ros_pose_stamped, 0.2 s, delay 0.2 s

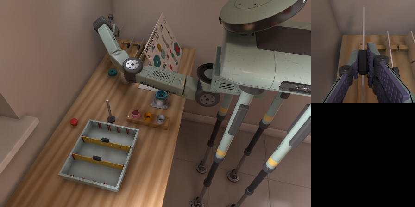R 841 -457 137, 1 -76 -65, -100 0 -1, 11. Base. Camera 289 761 910, 16 -65 -74, -97 -24 0
pose: {position: {x: 0.8406, y: -0.4569, z: 0.1365}, orientation: {x: 0.642, y: -0.641, z: 0.300, w: 0.295}}
gripper: {position: 0.0109}
base: {forward: 0.0000, left: 0.0000, turn_left: 0.000}

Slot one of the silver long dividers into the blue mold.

pose: {position: {x: 0.8407, y: -0.4573, z: 0.1429}, orientation: {x: 0.647, y: -0.635, z: 0.303, w: 0.293}}
gripper: {position: 0.0000}
